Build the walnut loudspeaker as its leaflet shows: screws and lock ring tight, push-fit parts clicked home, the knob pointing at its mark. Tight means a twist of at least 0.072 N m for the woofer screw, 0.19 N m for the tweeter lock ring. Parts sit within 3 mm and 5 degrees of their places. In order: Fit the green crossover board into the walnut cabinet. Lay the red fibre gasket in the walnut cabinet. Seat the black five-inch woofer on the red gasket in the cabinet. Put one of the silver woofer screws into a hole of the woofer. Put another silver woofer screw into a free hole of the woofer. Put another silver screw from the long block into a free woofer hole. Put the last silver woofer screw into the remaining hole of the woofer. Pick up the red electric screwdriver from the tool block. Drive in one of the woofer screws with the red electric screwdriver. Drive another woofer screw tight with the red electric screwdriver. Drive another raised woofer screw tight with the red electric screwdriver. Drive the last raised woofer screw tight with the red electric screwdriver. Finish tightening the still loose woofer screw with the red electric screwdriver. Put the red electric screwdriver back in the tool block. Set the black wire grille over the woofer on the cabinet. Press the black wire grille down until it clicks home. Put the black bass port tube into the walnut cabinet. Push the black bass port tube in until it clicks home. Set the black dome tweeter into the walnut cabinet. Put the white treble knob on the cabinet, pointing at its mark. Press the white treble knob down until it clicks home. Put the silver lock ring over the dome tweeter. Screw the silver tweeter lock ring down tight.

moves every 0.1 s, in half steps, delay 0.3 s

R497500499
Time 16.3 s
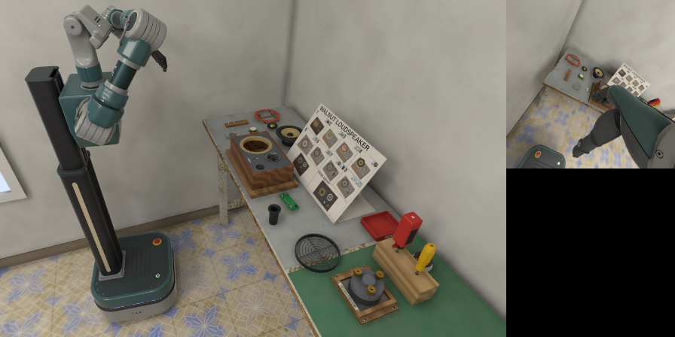C537 R401629581500600500597500524096t515488623i521606624m504606625r487607622l472604602e425571509

hold
Ri501500500r500489501l500498501
Ri502500500m501500500r500458494l502476507
Rm502500500r502436467l506446496
Rm502500500r503448447l507438468
Ri501500500r502476454l504461454
Rr501496475l502487462
Rr500500493l500501484
Rl501500495
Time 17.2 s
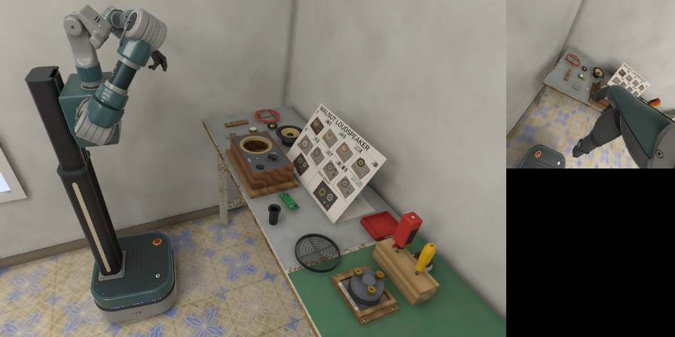C537 R401629581500600500597500524096t515488623i523606624m506606625r489543592l477551599e425571509

R498496501r500500498
R498484501l501500498e500484500
R498468501e500468500
R497454499l500500499e500456500
R497446499e499454498
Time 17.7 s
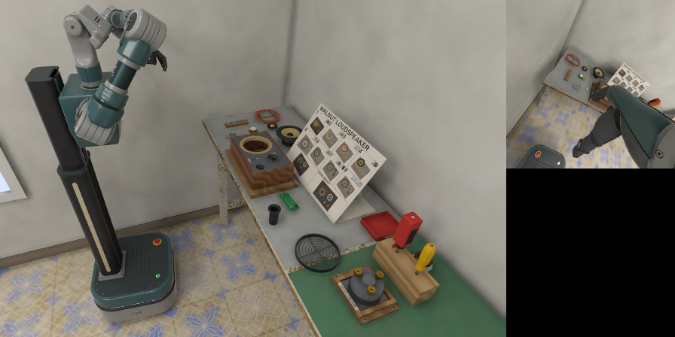C537 R401629581500600500597500524096t515488623i524605624m506606625r490540567l479539561e425571509

R497444499e499454498
R498452501e500456500
R498458501e500456500
R498458501e500456500
R497458499e500456500
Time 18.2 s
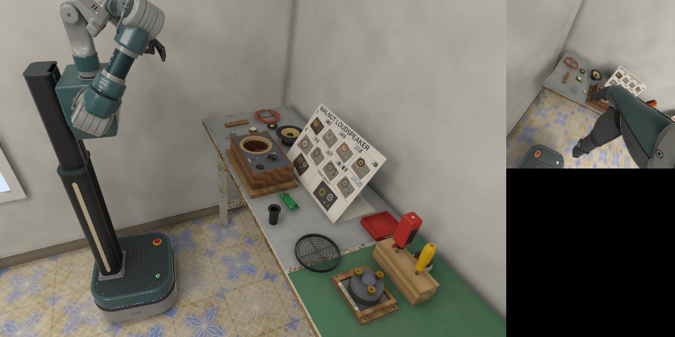C537 R401618581500600500597500524096t515488623i524605624m506606625r490540566l479539560e424561508

R496456499e500456500
R497456499e501456502
R498460501e501456502
R498470501e503460503
hold
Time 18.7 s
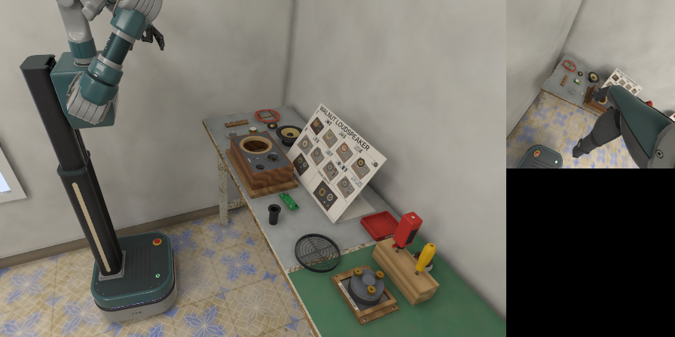C537 R401607581500600500597500524096t515488623i524605624m506606625r490540566l479539560e424550508

hold
hold
hold
hold
hold
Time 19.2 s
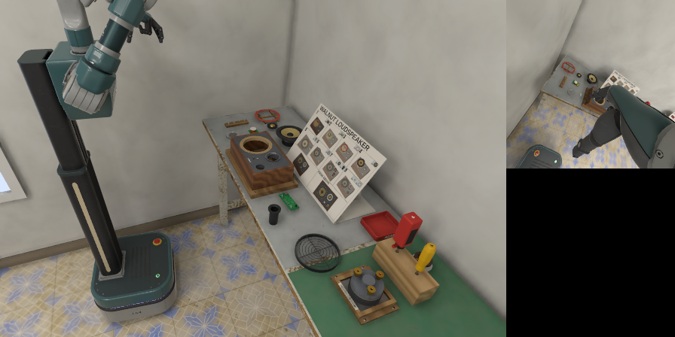C537 R401601581500600500597500524096t515488623i524605624m506606625r490540566l479539560e425543509

hold
R494502500501500504500
R488506502503502509500
R481510507506504517500e510504499
R476516509509506524500e514506497
R466518512512510534500e520510495
R458520513515512541500e526516495
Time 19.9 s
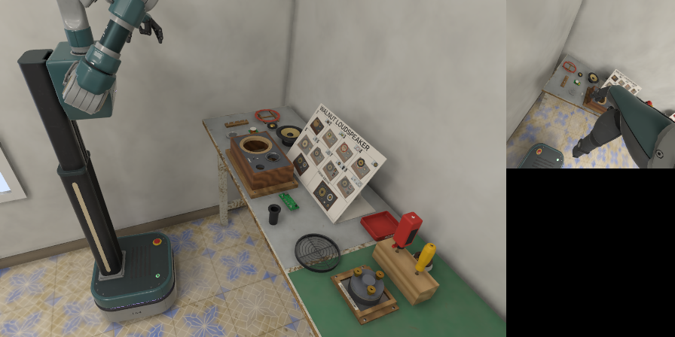C537 R400601582497600501597503523096t515488623i524605624m506606625r490540566l479539560e425543509

R450516516516516550500e530520494
R442512516514520559500e533524492
R435504519515526567500e537528491
R431494520514532576500e541530490
R430480525511538583500e543534489
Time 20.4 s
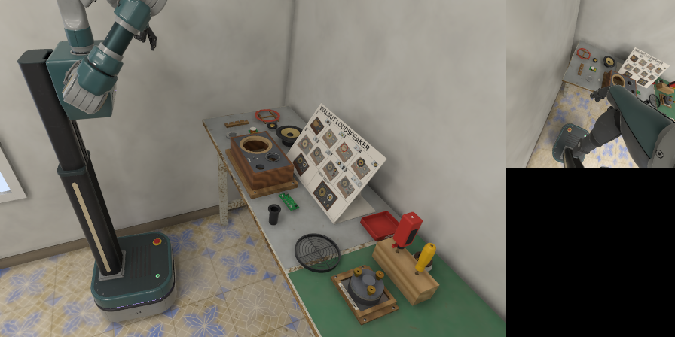C537 R390605585468594513594530517096t515488623i524605624m506606625r490540566l479539560e430546508

R434466528507544591500e545540490
R441450530503550597500e547546490
R454436533496554603500e548550487
R473424537490556608500e548554485
R496416542483558614500e548558485
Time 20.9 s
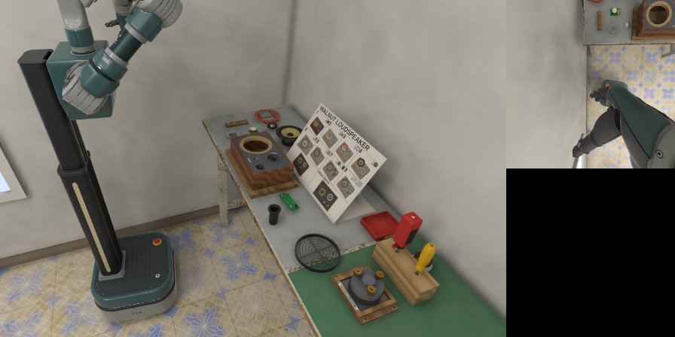C537 R372601592425553539557582499096t515488623i524605624m506606625r490540566l479539560e440554506

R520412544476560619500
R548416546470560623500
R574426548465558627500
R600444549462558630500
R620466546458556632500
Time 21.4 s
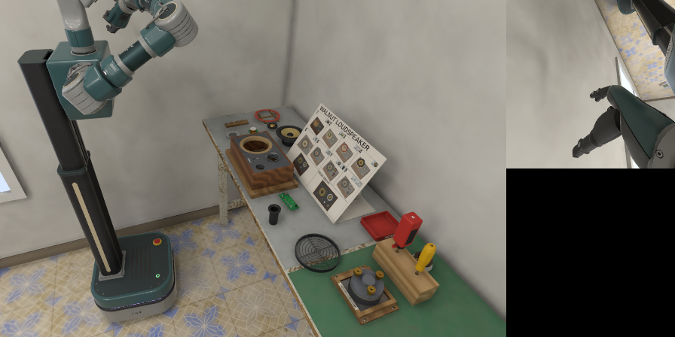C537 R368580603437487576462591483096t515488623i524605624m506606625r490540566l479539560e451566503

R637492540458554632500
R647520532458552632500
R649548525458552632500e527578480
R645574514459552629500e520572480
R637598502461552624500e517572477
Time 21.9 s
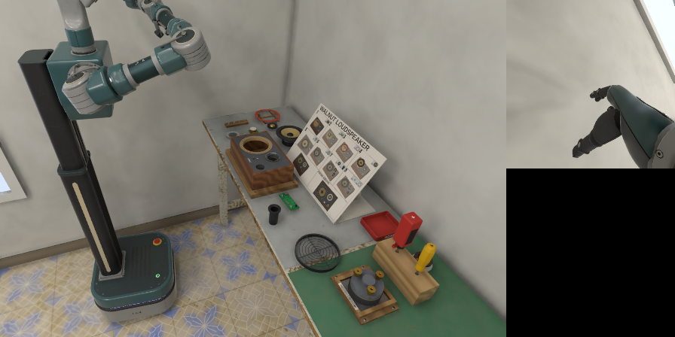C537 R397567616506485599400498505096t515488623i524605624m506606625r490540566l479539560e460583498

R636618488462556615500e514570474
R653632471463564598500e512556462
R680642445460574578500
R692650415458578562500
R683650388457578551500
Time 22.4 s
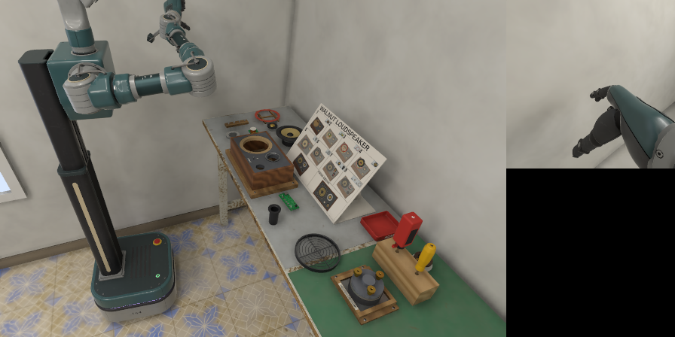C537 R435589618533546583465425555096t515488623i524605624m506606625r490540566l479539560e465601493

R658644372457574545500
R626632364457566541500
R594618365460560536500e496514448
R569602371465552532500e495506451
R550586383470546528500
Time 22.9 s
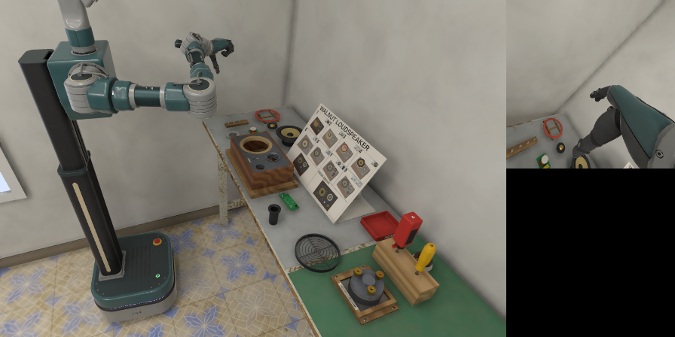C537 R479628593534587536547451573096t515488623i524605624m506606625r490540566l479539560e467610477

R535570396473538525500
R522554414477530519500
R513540434482524515500
R505528454487516511500
R500514477491508505500
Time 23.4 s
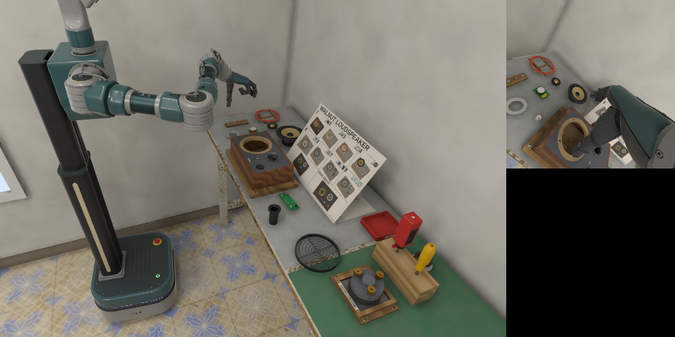C537 R496653560515599499584488552096t515488623i524605624m506606625r490540566l479539560e465614465

R499504492
hold
R499498503500500500500
hold
hold
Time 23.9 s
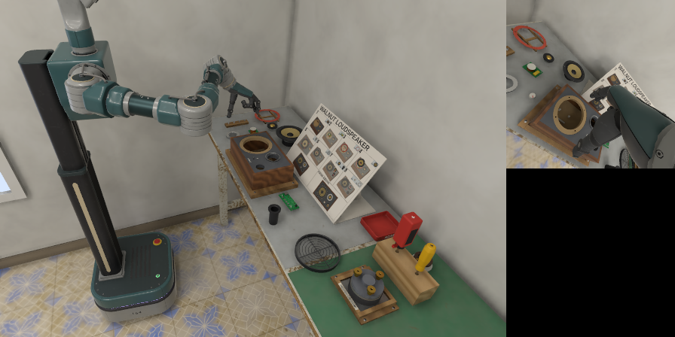C537 R498660549506599487591500542096t515488623i524605624m506606625r490540566l479539560e465615462

R496500501
B501501501
B507505506
B517512515
B528521526
B537528536
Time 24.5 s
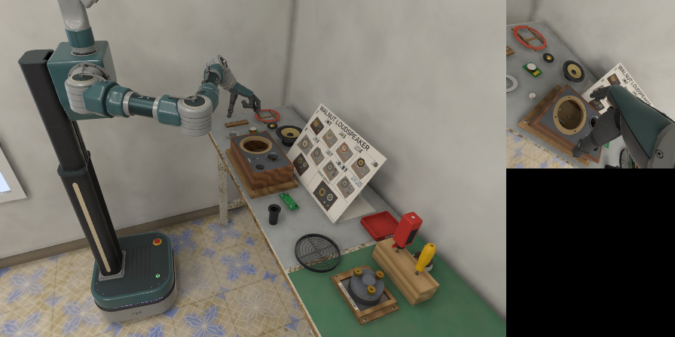C537 R498660549506599488591500542096t515488623i524605624m506606625r490540566l479539560e465615462

B544533542
B546535543
B544534541
B539530537
B531524530
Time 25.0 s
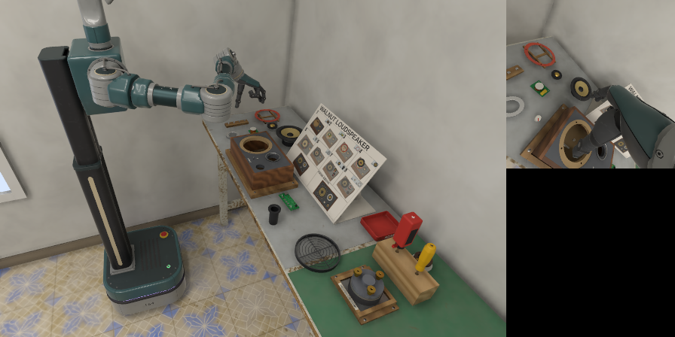C537 R505660577507599488586500550096t515488623i524605624m506606625r490540566l479539560e480615487

B521516520
B509507509
hold
hold
hold
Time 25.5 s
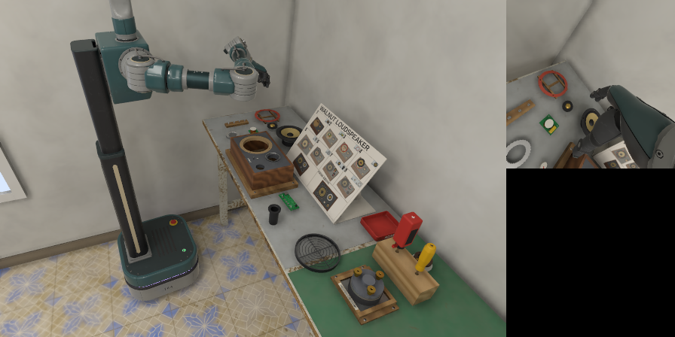C537 R511660613508599489580500560096t515488623i524605624m506606625r490540566l479539560e497615519

hold
hold
hold
hold
hold
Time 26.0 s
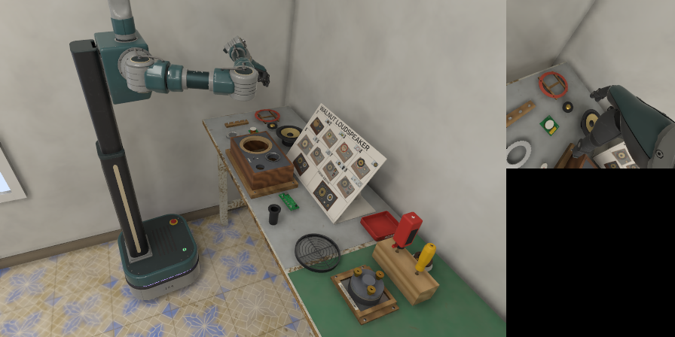C537 R511659612508599489580500560096t515488623i524605624m506606625r490540566l479539560e497615520

hold
hold
R496520501t500505501i500492501m500495500
R496542501t500510501i500486501m500489500
R496568501t500511501i500486501m500488500
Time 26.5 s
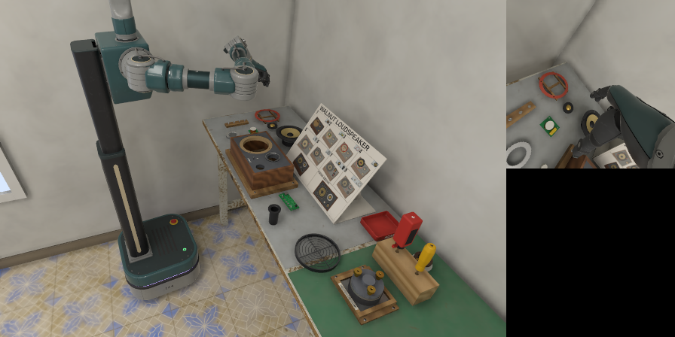C537 R511660613508599489580500560096t515488623i524605624m506606625r490540566l479539560e497615520

R496580501t500513500i500489500m500488500
R496598499t500512500i500489500m500488500e494546500
R496604499t500513500i500489500m500488500e492548501
R496602499t500507500i500496500m500489500e491548503
R494592502t500505500i500497500m500495500
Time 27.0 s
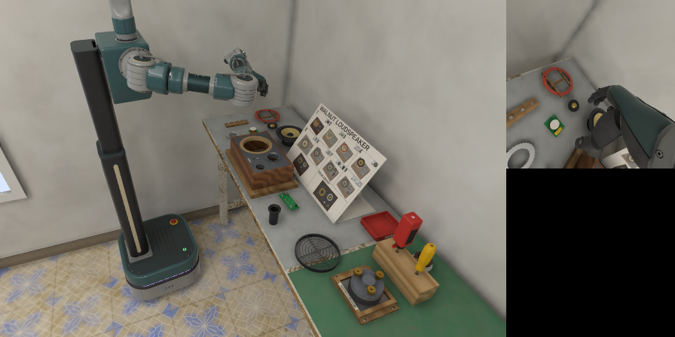C537 R511674613508599489580500560073t515502624i524588626m506592625r490540566l479539560e497622520

R496574501t500499500m501500500
R496556501t500512499i500492499m500496499r500501499l500500499
R497530499t500501500i500499500m500498500r500501500l501500500
Rt500510499i500495499m500494499l500500499
Rt500497500i500503500m500501500r500500501l500500501
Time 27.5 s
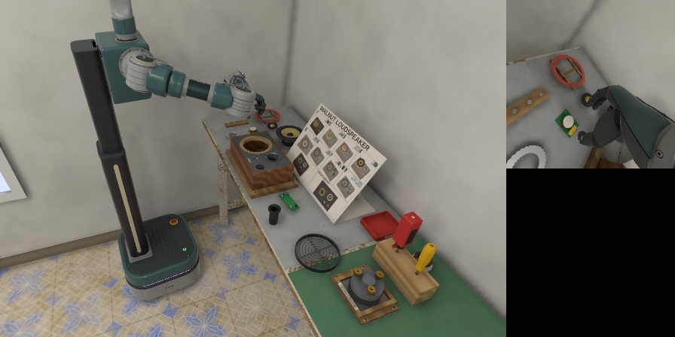C537 R510697613508599489580500561054t515511624i524580626m506581625r490540566l479539560e494633521

R496498501
hold
hold
hold
hold
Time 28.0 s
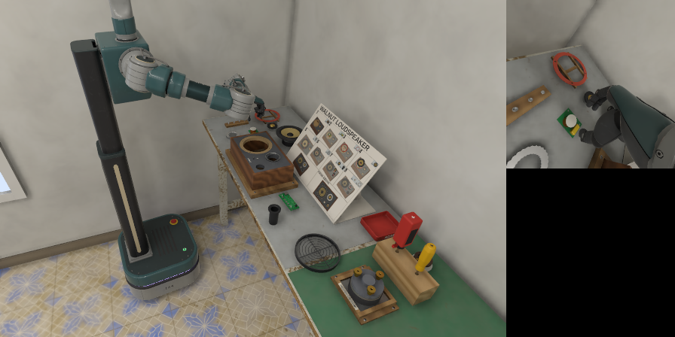C537 R510700613508599489580500560048t515516624i524578625m506579625r490540566l478539560e494635521

hold
R496498501
R494498502
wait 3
R496514501
R496530501
R494546502
R494550502e493522509
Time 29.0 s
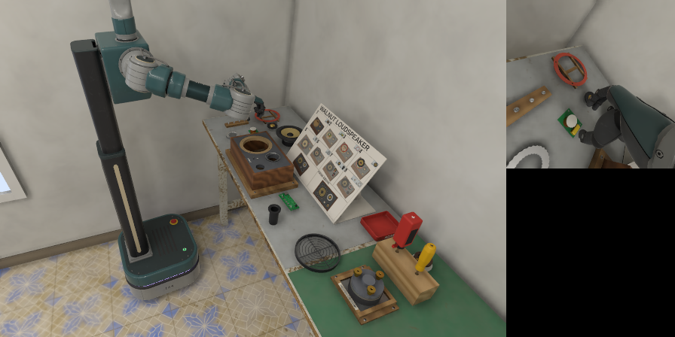C537 R510699613508599489580500561049t515515624i524579625m506579625r490540566l478539560e494635522

R494550502e493518511
R496542501
R496536501
R496530501
R496518501
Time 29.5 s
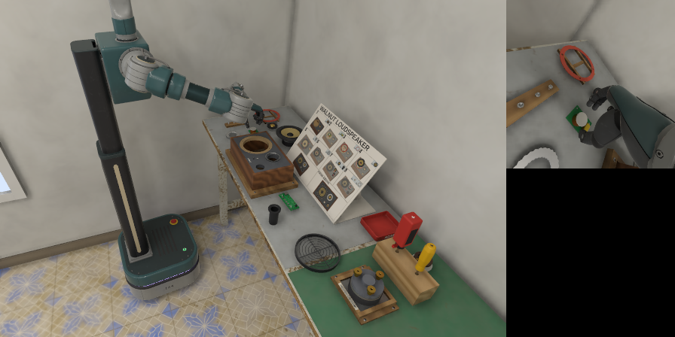C537 R509711613508599489580500560049t515515624i524579625m506579625r490540566l478539560e492640523

hold
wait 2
R498500501t500505500i500495500m500496500
hold
Rt500505500m500496500
Rt500504500i500496500m500496500
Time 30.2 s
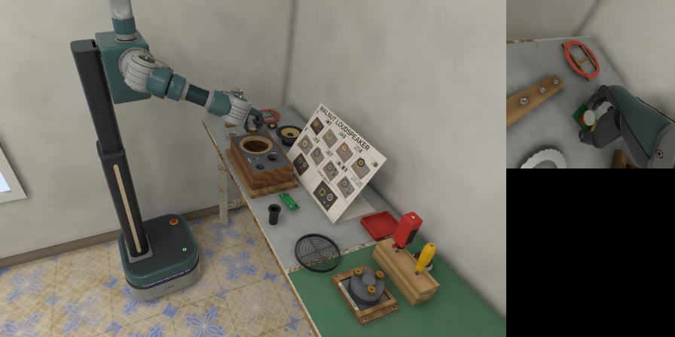C537 R509716613508599489580500561049t515515624i524579625m506579625r490540566l478539560e491643524

Rt500503500i500496500m500496500
Rt500503500i500496500m500496500
Rt500503500i500496500m500496500
Rt500503500i500496500m500496500
Rt500503500i500496500m500496500
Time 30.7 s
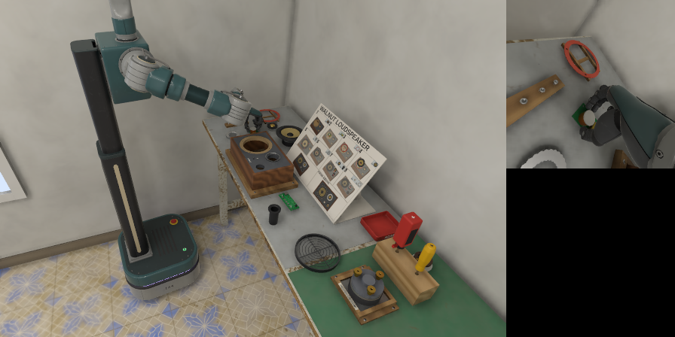C537 R509716613508599489580500560037t515521624i524572625m506573625r490540566l478539560e491643524

Rt500503500i500496500m500496500
Rt500503500i500496500m500501500
Rt500499500i500496500
Rt500506499i500497499m500497499l501500499
Rt501521494i498491497m500489497r500500497l501500498
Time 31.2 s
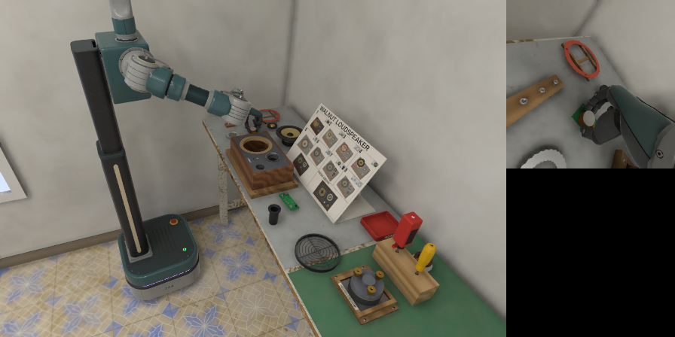C537 R509716613508599489580500561028t515525624i524566625m506568625r490540566l478539560e491643524

Rt502525492i498490496m500487496l501500497
Rt502520494i499491497m500491497r500500497
Rt502523493i499489497m499489496r500500497l501500497
Rt503526491i498487496m499487495r500500497
Rt503527490i498486496r500500497l501500498
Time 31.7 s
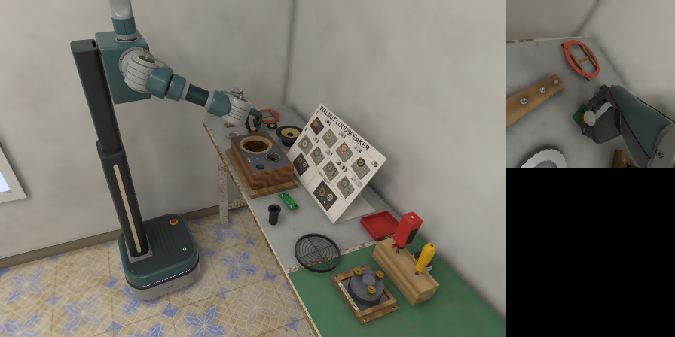C537 R509717613508599489580500561023t515528624i523564625m507566625r490540564l479539558e491643524

Rt503529489i497484495m500485494r500500497l500500498
Rl500500498
R498494501r500501497l500500498
R497478499
R497458499l500501499
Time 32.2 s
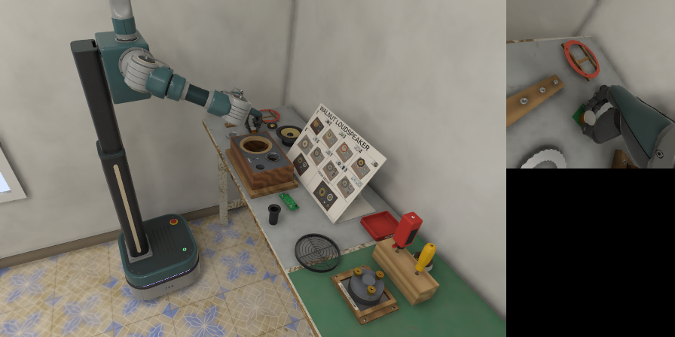C537 R509716613508599489580500561022t515528624i524564625m506566625r490540560l479539554e491643524

R498440494
R498428488t504531488i498483494m499484493r499501499l500501499e514462480
R498414477t504534485i498482493m499482492l500501499e516452473
R499406466t505538483i497480492m499480491e514448463
R500412445t505538482i496480492r500501499l500501499e510452439
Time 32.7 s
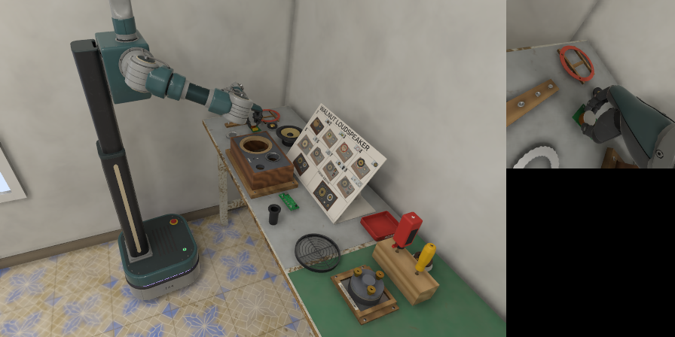C537 R509708612508599489580500560022t515528624i523564625m507566625r490541558l479540552e492640522

R500426423l500501499e503458420
R500452404r500501499e494468405
R501472396e482478396
R499490390e472482391
R499496390e464482392
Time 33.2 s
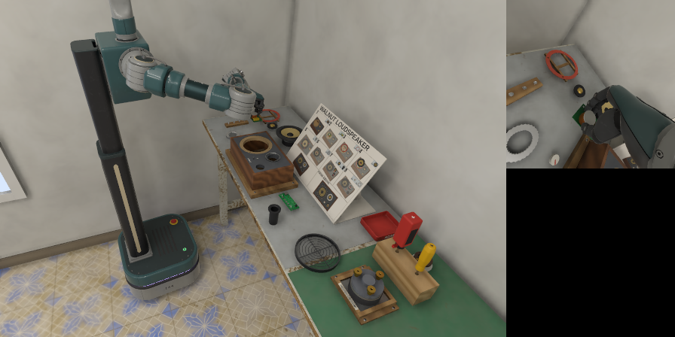C537 R510687599509599489580500561021t515529624i524564625m507566625r490542556l478541551e495629509

R499500390e455482393
R501500389e447480392
R501500396e443476399
R499498407
R500498428
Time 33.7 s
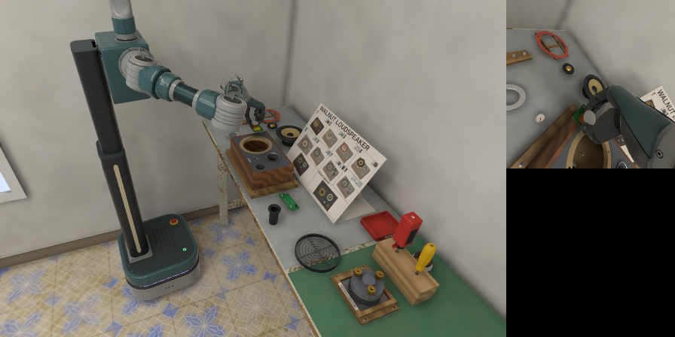C537 R510685571509599489580500560021t516529624i523564625m507566625r490543556l478542551e487623482

R500498445
R500500470
hold
R496498501
hold
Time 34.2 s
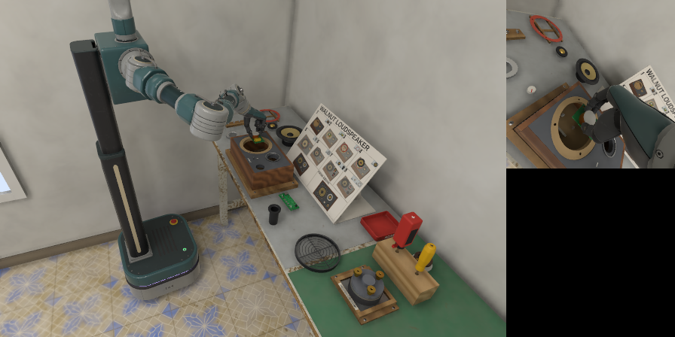C537 R510685551508599489580500561021t516529624i523564625m507566625r490543556l478542551e474619462

hold
hold
R498498501
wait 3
R494516502505498502500
R492538503508498504500
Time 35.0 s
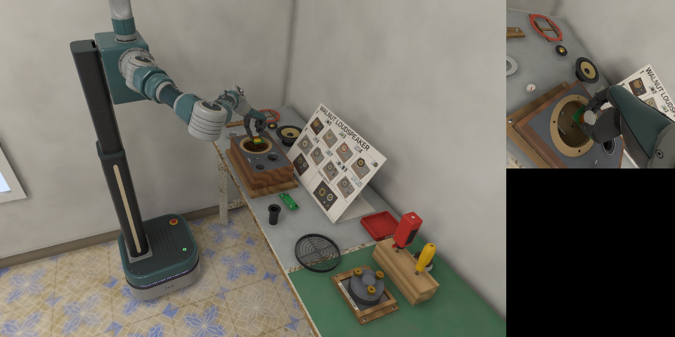C537 R510685551508599489580500560021t516529624i523564625m507566625r490543556l478542551e473618461

R492556501510500503500
R494564502507500502500
R494570502
R496568501
R496556501
R496544501
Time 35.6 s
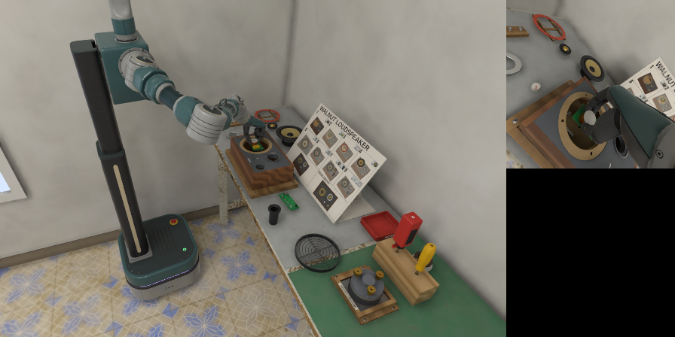C537 R510695551506600495579498561021t516529624i523564625m507566625r490543556l478542551e473622461

R496532501
R496522501
R497516499t505537483m498479490
R496516499
R496510499500500500500
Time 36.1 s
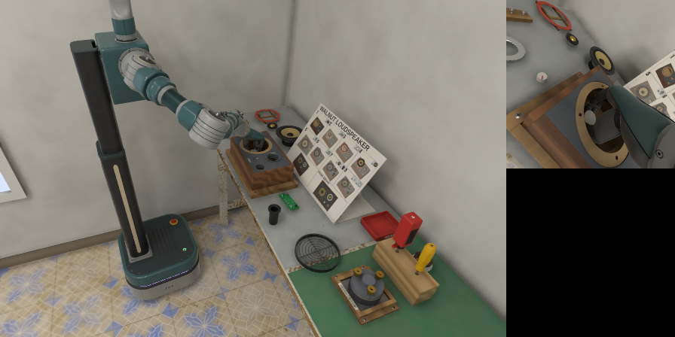C537 R509709551506600495579498561021t516529624i523564625m507566625r490543556l478542551e474627464

R496504499
hold
hold
R496502499e503494501
R496506499
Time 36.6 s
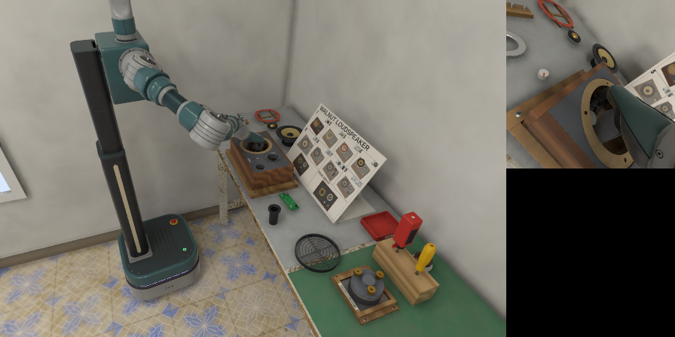C537 R509712551506600495579499561020t515529624i523564625m503565624r490543556l478542551e474629465

hold
R496504499
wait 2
R500510500498502507500
R503516503494502513500t504537483
R505522502493500515500
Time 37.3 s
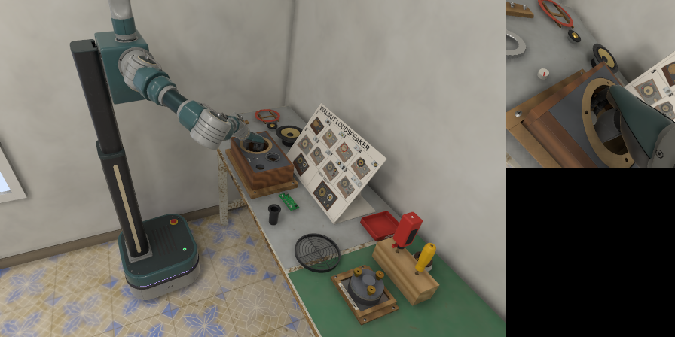C537 R509712551506600495579498561020t515529624i523563625m503565624r490543556l478542551e475628465

R507528502493500515500
R504526501496500512500t506540481m503484493
hold
hold
hold
